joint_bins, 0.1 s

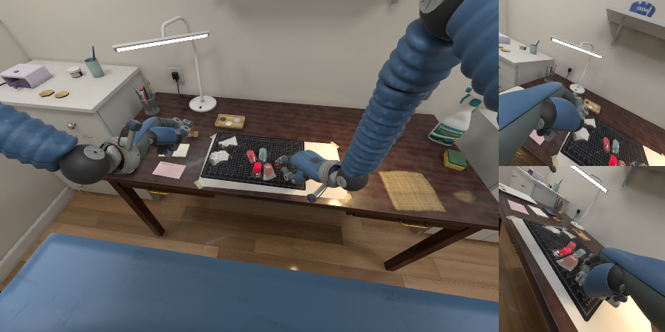R joints 111 -10 1 111 -24 49 3, 634 -98 -1, 16 10 -98, 83 52 19, 0, tips 56 124 151, 51 177 192, 9 64 103, -19 60 95. L joints 134 53 6 144 -13 55 13, 565 275 230, 44 -64 -63, -81 -59 3, 0, tips 56 -124 152, 49 -169 198, 9 -65 103, -18 -60 95. Torso joints 294. Camera 96 15 704, 64 9 -76, 15 -99 0

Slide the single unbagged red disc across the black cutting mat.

128 128 128 128 128 128 128 0 128 128 128 128 128 128 128 128 128 128 128 128 128 128 128 128 128 128 128 0 128 128 128 128 128 128 128 128 128 128 128 128 128
